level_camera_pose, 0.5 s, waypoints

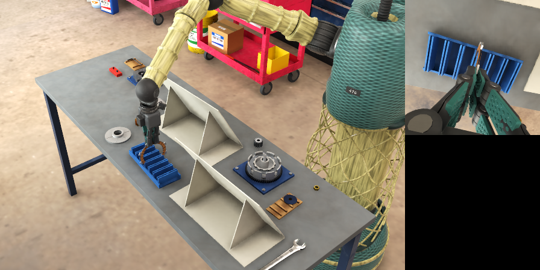R -206 1164 1449, 0 100 0, 56 0 -83, 3. Camera 1301, 0 62 79, 100 1 0
R449791612500600500556500417003

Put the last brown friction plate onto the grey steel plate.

R449789612500600500556500417000
